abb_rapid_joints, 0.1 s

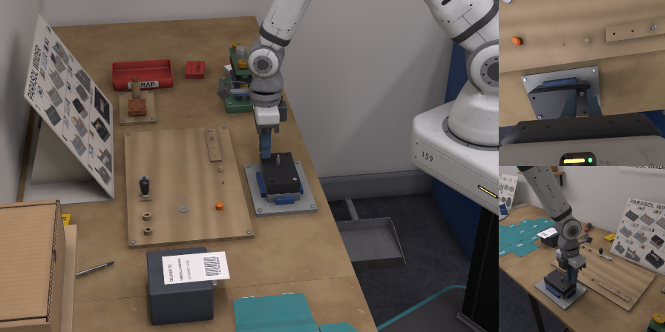R joints 47 38 120 0 22 164, 367 -331 63, 0 0 -100, -51 -86 0, 18. Torso joints 525. Base. Camera 1316 889 1020, -50 -67 -54, -80 60 0
MoveAbsJ [47.1,38.2,119.7,-0.2,22.4,164.0], vmax, fine, tool0;
g_MoveTo 18.3;
Set_torso [524.5];
Set_base [0.0,0.0,0.0];

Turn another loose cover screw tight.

MoveAbsJ [47.8,36.9,118.3,-0.4,25.1,146.7], vmax, fine, tool0;
g_MoveTo 21.8;
Set_base [-0.2,0.0,0.0];
